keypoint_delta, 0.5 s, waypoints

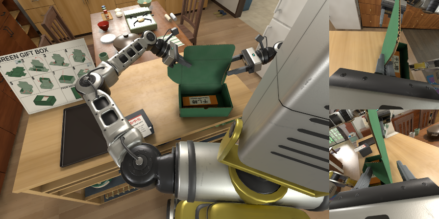R 264 475 565, -94 34 -1, 0 3 100, 69. L 84 454 574, 82 58 -1, -1 -1 -100, 3. Base. Camera 662, -4 81 58, 100 5 0

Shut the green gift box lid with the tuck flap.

R473500509500503540501499463 L501500499500500508499500499 B500500500
